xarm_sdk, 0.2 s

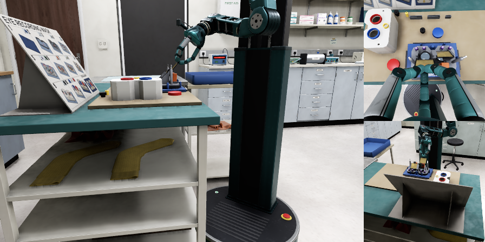R 189 -253 1004, 44 -43 -79, -89 -32 -32, 2, tips 0 -7 151, 7 4 151, -12 7 152. Base. Camera 1046 402 1014, -77 -58 -26, -60 80 -1
arm.set_servo_cartesian([188.9, -253.3, 1003.8, -157.7, -31.7, -82.7])
arm.set_gripper_position(14)
arm.move_thumb(0.0, -7.1, 151.1)
arm.move_index(7.0, 4.0, 150.8)
arm.move_middle(-11.5, 6.7, 152.3)
base.move(0.0, 0.0, 0.0)

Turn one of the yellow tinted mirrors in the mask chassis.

arm.set_servo_cartesian([189.6, -256.0, 998.2, -156.2, -34.2, -82.8])
arm.set_gripper_position(1)
arm.move_thumb(0.0, 2.8, 146.1)
arm.move_index(-5.0, 4.0, 144.9)
arm.move_middle(10.4, -2.3, 138.5)
base.move(0.1, 0.0, 0.0)
